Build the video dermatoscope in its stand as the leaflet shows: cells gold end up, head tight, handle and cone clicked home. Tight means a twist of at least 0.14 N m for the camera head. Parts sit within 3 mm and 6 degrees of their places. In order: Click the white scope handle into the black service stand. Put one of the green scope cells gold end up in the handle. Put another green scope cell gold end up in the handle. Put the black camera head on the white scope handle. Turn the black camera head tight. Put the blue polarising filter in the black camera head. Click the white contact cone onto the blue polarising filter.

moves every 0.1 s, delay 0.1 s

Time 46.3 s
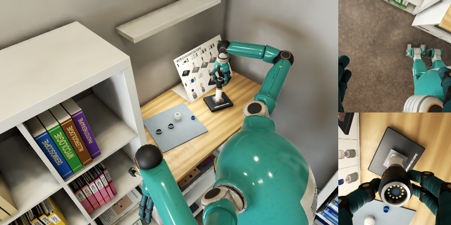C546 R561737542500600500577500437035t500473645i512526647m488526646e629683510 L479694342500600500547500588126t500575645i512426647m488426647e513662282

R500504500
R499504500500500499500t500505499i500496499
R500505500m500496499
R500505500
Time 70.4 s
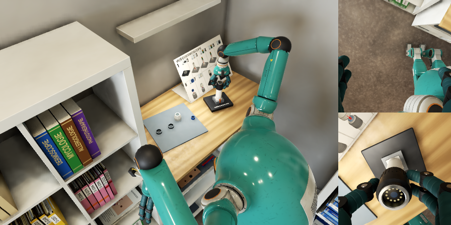C546 R561744542499600500600501500038t500470646i512526647m488526647e614656497 L479694342500600500547500588126t500575645i512426647m488426647e513662282

R500501500500470500500t500496500i500504500m500504500
R500500500501457500500t500498500i500505500m500505500
R500499500501450500500
R499500499501447500500m500502500
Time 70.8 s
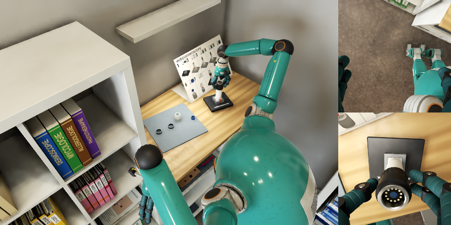C546 R561744542499600500586501551046t500467646i512530647m488530647e620662501 L479694342500600500547500588126t500575645i512426647m488426647e513663282

R500500500501447500500
R500500500500447500500
R500500500500447500500
R500500500501447500500
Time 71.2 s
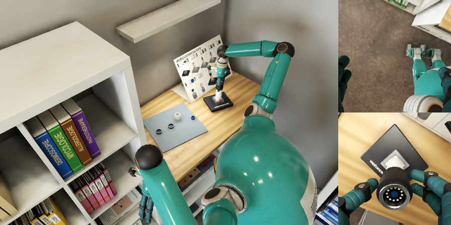C546 R561744541500600500522501597047t500467646i512531647m488531647e623667504 L479694342500600500547500588126t500575645i512426647m488426647e513663282

R500501500501447500500
R500500500500448500500
R500500500500448500500
R500500500501447500500
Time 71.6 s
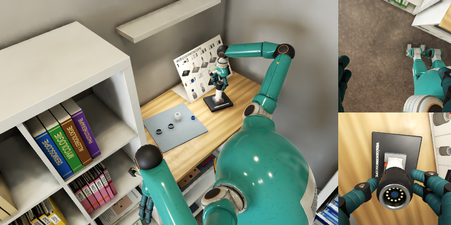C546 R561744542500600500445500584047t500467646i512531647m488531647e625670505 L479694342500600500547500588126t500575645i512426647m488426647e513663282

R500500500501454500500
R500500500500465500500
R500500500500479500500
R500500500500491500500
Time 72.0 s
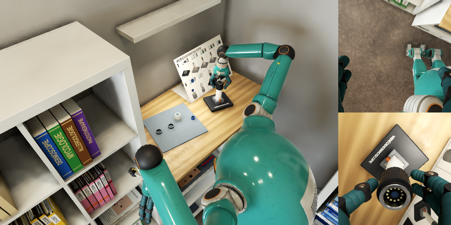C546 R561744542500600500407500536047t500467646i512531647m488531647e626672506 L479694342500600500547500588126t500575645i512426647m488426647e513662282

hold
hold
Rt500505500i500495500m500495500
hold
Rt500505500i500495500m500495500
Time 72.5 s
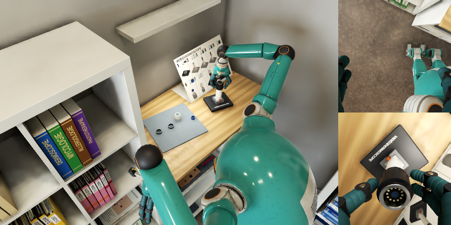C546 R561744542500600500405500532044t500469646i512530647m488530647e626672506 L479694342500600500547500588126t500575645i512426647m488426647e513662282

Rt500505500i500495500m500494500
Rt500500499i500495500m500495500
Ri500498500m500499500
Rt500503499m500498499
Ri500499499
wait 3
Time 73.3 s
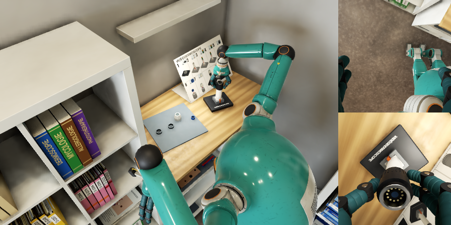C546 R561744542500600500405500532037t500471645i512526647m488526647e626672506 L479694342500600500547500588126t500575645i512426647m488426647e513662282

hold
R500500500500503500500
R500500500500513500500
R500500500500524500500
R500500500500534500500
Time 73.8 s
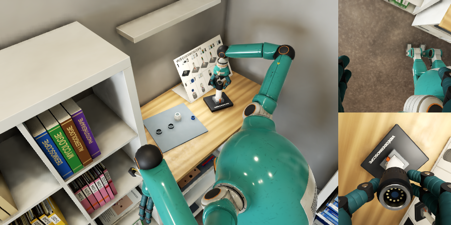C546 R561744542500600500411500545037t500472645i512526646m488526647e626672506 L479694342500600500547500588126t500575645i512426647m488426647e513662282

R500500500500541500500
R500500500499543500500
R500500500499544500500
R500500500500544500500
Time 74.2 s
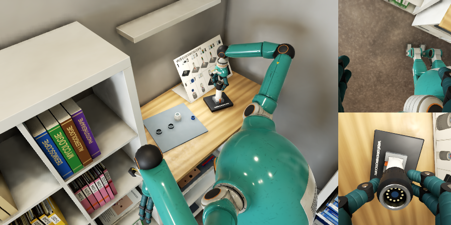C546 R561744541500600500453500588037t500472645i512526646m488526647e624670505 L479694342500600500547500588126t500575645i512426647m488426647e513662282

R500500500500544500500
R500500500500544500500
R500500500499544500500
R500500500499544500500
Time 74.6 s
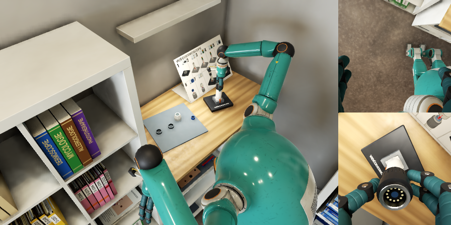C546 R561744541500600500519500598037t500472645i512526646m488526647e623667504 L479694342500600500547500588126t500575645i512426647m488426647e513662282

R500500500500540500500
R500500500500533500500
R500500500500522500500
R500500500500510500500
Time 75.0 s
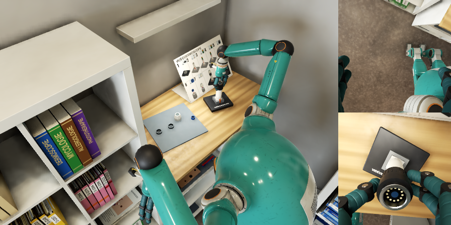C546 R561744541500600500567500574037t500472645i512526646m488526647e620663502 L479694342500600500547500588126t500575645i512426647m488426647e513662282

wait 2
Rt500504499i500497499m500497499
Rt500508498i500495499m500494499
Rt500510497i500493498m500492498
R500500500500503500500
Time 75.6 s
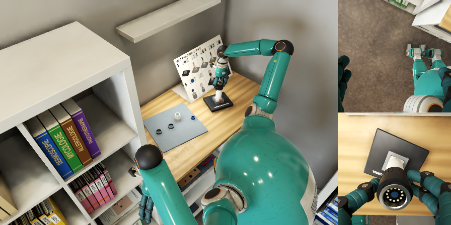C546 R561744541500600500571500571036t500472645i512526646m488525646e620663502 L479694342500600500547500588126t500575645i512426647m488426647e513662282

R500500500500507500500t500510498
R500500500500511500500i500493499
R500500500499513500500
R500500500499514500500
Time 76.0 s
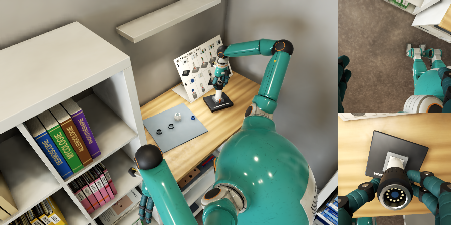C546 R561744541500600500579500561035t500473645i512525646m488525646e619662501 L479694342500600500547500588126t500575645i512426647m488426647e513662282

R501500500500515500500
R501500500500515500500
R500500500500514500500
R500500500500512500500
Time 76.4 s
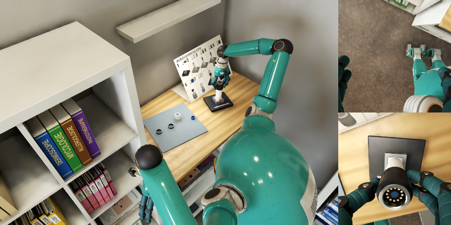C546 R561744541500600500591501542035t500473646i512525646m488525646e618661500 L479694342500600500547500588126t500575645i512426647m488426647e513662282

R500500500500508500500
R500500500500504500500
R500500500500502500500
hold
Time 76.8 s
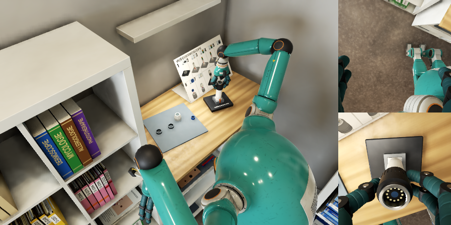C546 R561744541500600500594500533035t500473646i512525646m488525646e618660500 L479694342500600500547500588126t500575645i512426647m488426647e513662282

hold
R500500500500502500500
R500500500500505500500
R500501500499509500500
R500501500499513500500
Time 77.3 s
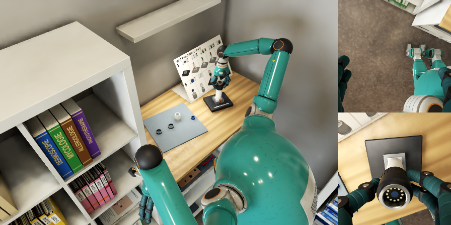C546 R561744541500600500596500529035t500473646i512525646m488525646e617659500 L479694342500600500547500588126t500575645i512426647m488426647e513662282

R500500500500515500500
R500500500500516500500
R500500501500514500500
R500500501500511500500
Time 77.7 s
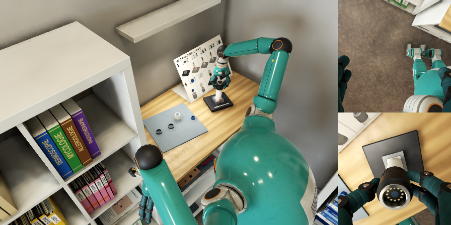C546 R561744541500600500600500509035t500473646i512525646m488525646e616658499 L479694342500600500547500588126t500575645i512426647m488426647e513662282

R500500500500507499500
hold
R501500500500501500500
hold
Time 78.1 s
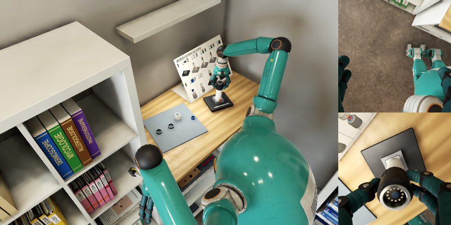C546 R561744542500600500600500499035t500473646i512525646m488525646e615657499 L479694342500600500547500588126t500575645i512426647m488426647e513662282

hold
Rt500505499i500497499m500496499
R500498500t500501500i500500501m500500501e504503502
R500497500t500499500i500502500m500502500e506505503
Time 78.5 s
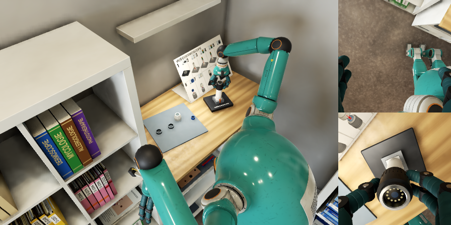C546 R561744542500600500600500499036t500472646i512525646m488525647e615657498 L479694342500600500547500588126t500575645i512426647m488426647e513662282

R500495500t500497500i500503500m500503500e506504502
R500488500t500496499i500504499m500504499e507504501
R499479499t500494500i500507500m500506500e509504500
R495469496500497500500i500506500e510506500
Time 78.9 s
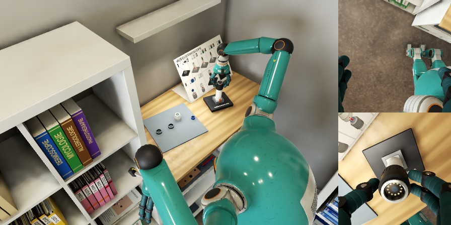C546 R561740541500600500600500498043t500469646i512528647m488529647e618659499 L479694342500600500547500588126t500575645i512426647m488426647e513662282

R491463493500492500500t500497500m500504500e508507502
R485474488500487500500e502507506
R479490483500484500500
R476504481500482500500
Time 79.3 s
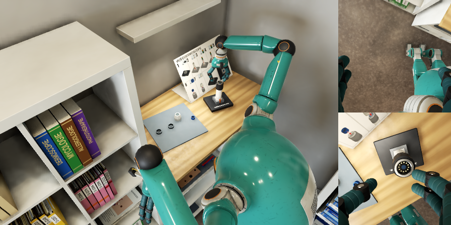C546 R556727537500600500599500513051t500465646i512533647m488533647e621662500 L479694342500600500547500588126t500575645i512426647m488426647e513662282

R476511481500481500500
R476515480499482500500e488512516
R476516480500482500500e487513516
R476516481500481500500e486519519
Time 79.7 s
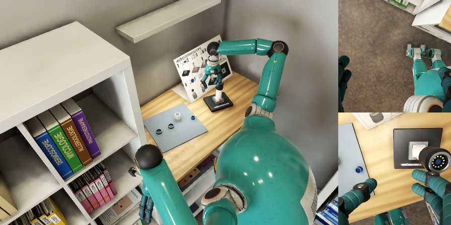C546 R545732529500600500592500540052t500465646i512533647m488534647e617666507 L479694342500600500547500588126t500575645i512426647m488426647e513662282

R476516481500482501500e485522520
R478516482500483501500e483509511
R479515483500483500500e478490499
R477515482500483500500e474485495
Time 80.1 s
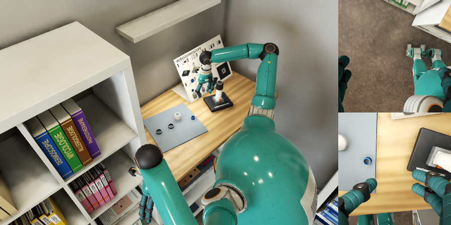C546 R535740521500600500577499564052t500465646i512533647m488534647e610673514 L479694343500600500547500588126t500575645i512426647m488426647e513662282

R476517481499482501500
R476523481499482501500
R477528481500482501500
R481532485500485501500e470500500
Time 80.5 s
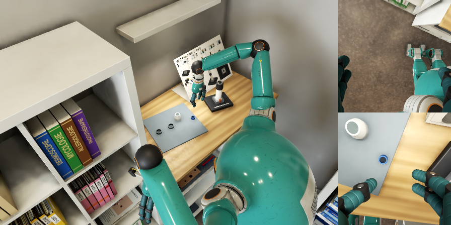C546 R524749512501600500557499582052t500465646i512533647m488534647e596666511 L479694342500600500547500588126t500575645i512426647m488426647e513662282

R487534489499490501500e476508504
R493530494499494501500e484511506
R497521498e493512507
R499511500e498508505
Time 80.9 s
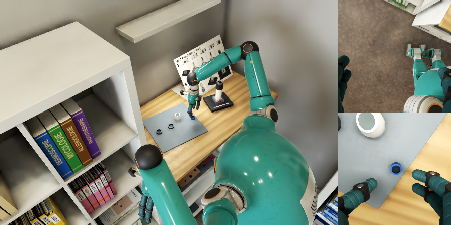C546 R519762508501600500544500590052t500465646i512533647m488534647e585667511 L479694342500600500547500588126t500575645i512426647m488426647e513662282

Re500504502
R500500500
hold
Rt500503500i500497500m500497500
R500508501t500505500i500495500m500495500
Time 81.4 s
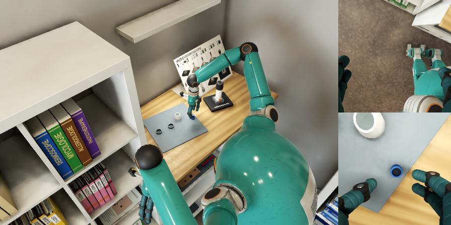C546 R519764508500600500544500590052t500465646i512533647m488534647e584670513 L479694342500600500547500588126t500575645i512426647m488426647e513662282

R499517502t500505500e492506502
R499520502501500500500t500505500i500495500m500495500e492511505
R499518501t500505500i500495500m500495500e494509504
R500512500t500501500i500499500m500499500
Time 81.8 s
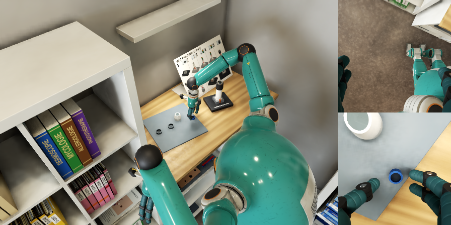C546 R518770508500600500544500590042t500470646i512529647m488529647e582672514 L479694342500600500547500588126t500575645i512426647m488426647e513662282

Rt500504499i500497499m500497499
Rt500501500i500499500m500499500
Rt500504499i500497499m500497499
Rt500501500i500499500m500499500
Rt500504500i500496500m500496500
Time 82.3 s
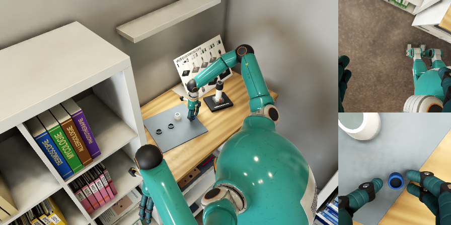C546 R518773508500600500544500590033t500475645i512525646m488525646e580673514 L479694342500600500547500588126t500575645i512426647m488426647e513663282

Rt500504501
Ri500496500m500496500
Rt500504500i500496500m500496500
Rt500505500i500496501m500496501
Rt500506500i500496501m500496501
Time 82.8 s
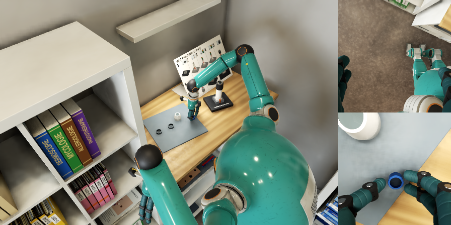C546 R518773508500600500544500590025t500479646i512521646m488521646e580673514 L479694342500600500547500588126t500575645i512426647m488426647e513663282

Rt500505500i500496500m500496500
Rt500505500i500494500m500494500
Rt500500499i500494500m500499500
Rt500504499i500498499m500497499
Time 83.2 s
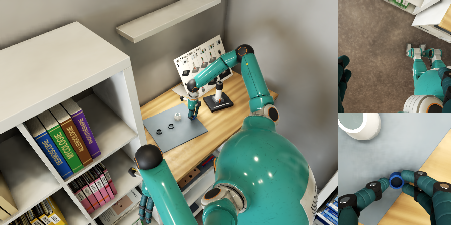C546 R518773508500600500544500590017t500483646i512517647m488518647e580673514 L479694342500600500547500588126t500575645i512426647m488426647e513663282

Rt500507497i500496498m500495498
Rt500508497
Ri500496498
Rt500507497i500495498m500495498
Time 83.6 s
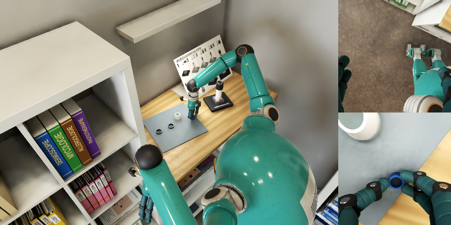C546 R518773508500600500544500590015t500484646i512516647m488517647e581673514 L479694342500600500547500588126t500575645i512426647m488426647e513663282

hold
Rt500507498m500494498
R500499500i500494498
R501491501
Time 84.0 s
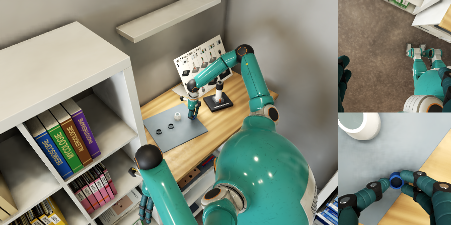C546 R518773508500600500544500590015t500484645i512516647m488517647e580673514 L479694342500600500547500588126t500575645i512426647m488426647e513663282

R502481501t500508497
R508469502
R516459505
R527458508t500509497i500494498m500493498
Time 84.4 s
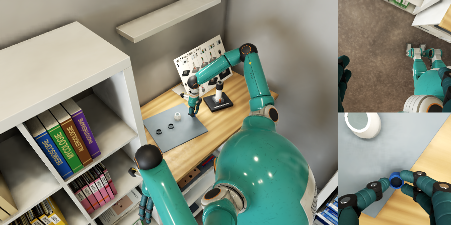C546 R520765509500600501544500590015t500484646i512516646m488517647e587672514 L479694342500600500547500588126t500575645i512426647m488426647e513663282

R535462511i500493498
R539467515500499499500
R541471518
R539472523t500504498i500496499m500496499e532553508
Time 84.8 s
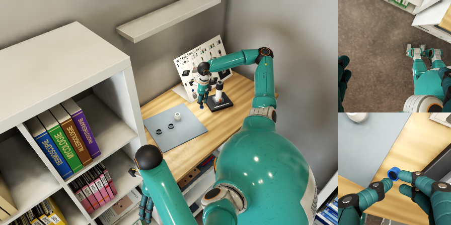C546 R534747514499600500544500590004t500491644i512512645m488512645e609685519 L479694342500600500547500588126t500575645i512426647m488426647e513663282

R537472528t500496503i500502502m500502502e522539502
R525481521t500499503i500499502m500499502
R509493508i500499502m500499502
R501498502t500503501i500496501m500496501
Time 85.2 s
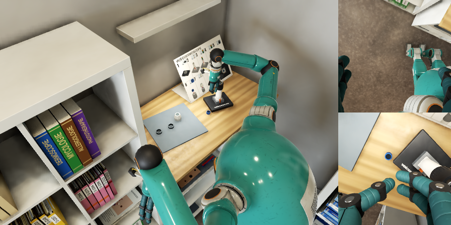C546 R549737523499600500544501590003t500491645i512510646m488511646e620704521 L479694342500600500547500588126t500575645i512426647m488426647e513663282

Rt500504500i500495500m500494500
Rt500502499i500498499m500498499
R500500500500499500500t500503499i500498499m500497499
R499502499500496500500t500497499i500503499m500503499
